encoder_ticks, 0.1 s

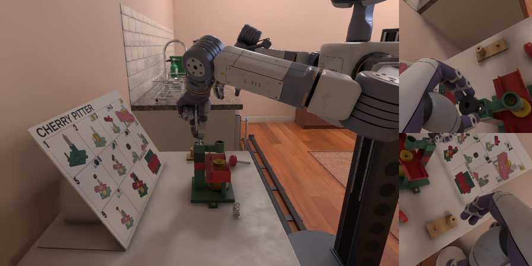R joints 98 31 -78 117 75 -78 52, 478 -2 233, 0 0 -100, 82 58 0, 62, tips 15 8 125, 24 85 126, 6 86 125, -10 40 66, -21 39 59. L joints 85 55 -72 82 113 -78 -48, 583 268 182, 1 0 -100, -27 96 0, 23, tips 15 -28 124, 24 -65 125, 6 -67 125, -10 -42 56, -22 -42 51. Torso joints 634. Camera 571 909 402, 2 -94 -33, -100 -1 -1
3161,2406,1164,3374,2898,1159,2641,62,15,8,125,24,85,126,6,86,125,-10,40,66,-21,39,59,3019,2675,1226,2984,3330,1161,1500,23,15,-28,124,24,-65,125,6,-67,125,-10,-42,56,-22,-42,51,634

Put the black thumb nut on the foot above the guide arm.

3161,2406,1164,3374,2898,1159,2641,62,15,8,125,24,85,126,6,86,125,-10,40,65,-22,39,60,3015,2678,1227,2987,3330,1164,1498,8,17,-46,119,23,-56,123,5,-57,122,-10,-43,56,-21,-41,51,634
